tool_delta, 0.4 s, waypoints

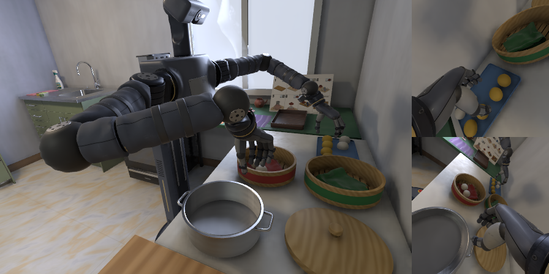R 92 300 488, 0 100 0, 62 0 79, 35, tips 15 22 124, 21 72 125, 4 72 125, -12 73 122, -28 74 109. L 531 411 900, 2 100 -4, -62 4 79, 66, tips 15 -6 125, 21 -87 126, 4 -87 125, -13 -88 122, -27 -90 109. Base. Camera 521, -3 39 92, 100 8 0

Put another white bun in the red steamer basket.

R500500499500500500501t500500500i500500500m500500500r500499500l500499500 L422476513503500513501t501500500i500501500m500500500r500501500l500500500 B500500500
